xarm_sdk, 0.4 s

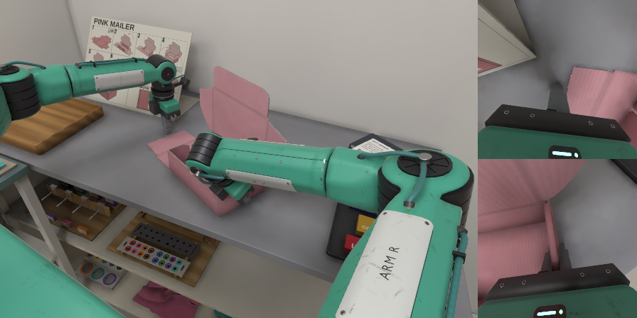R 599 36 870, 48 -17 -86, -32 -95 0, 9. L 738 406 862, 0 1 -100, -33 -94 -1, 0. Base. Camera 99 -220 1423, 69 38 -61, 51 -86 4
right.set_servo_cartesian([598.6, 35.5, 870.5, 179.8, -30.4, -18.8])
right.set_gripper_position(68)
left.set_servo_cartesian([738.4, 406.0, 862.0, -179.4, 0.0, -19.1])
left.set_gripper_position(0)
base.move(0.0, 0.0, 0.0)

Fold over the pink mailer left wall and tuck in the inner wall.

right.set_servo_cartesian([602.3, 33.7, 861.7, 179.6, -32.8, -19.0])
right.set_gripper_position(4)
left.set_servo_cartesian([733.5, 396.9, 859.0, -179.4, 0.2, -19.1])
left.set_gripper_position(3)
